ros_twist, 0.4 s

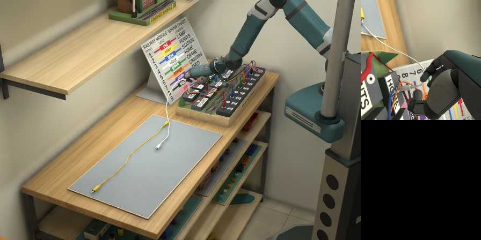R 609 274 947, 54 -11 -83, 55 80 25, 11, tips 17 29 106, 18 65 108, 6 44 74. Base. Camera -1200 1541 2102, 71 -47 -52, -55 -84 0

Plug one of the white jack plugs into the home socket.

twist: {linear: {x: -0.012, y: -0.020, z: 0.015}, angular: {x: 0.74, y: 0.47, z: -0.66}}
gripper: {position: 0.011}
thumb: {thumb_x: 0.000, thumb_y: 0.000, thumb_z: 0.000}
index: {index_x: 0.000, index_y: 0.000, index_z: 0.000}
middle: {middle_x: 0.000, middle_y: 0.000, middle_z: 0.000}
cmd_vel: {linear: {x: 0.000, y: 0.000}, angular: {z: 0.000}}
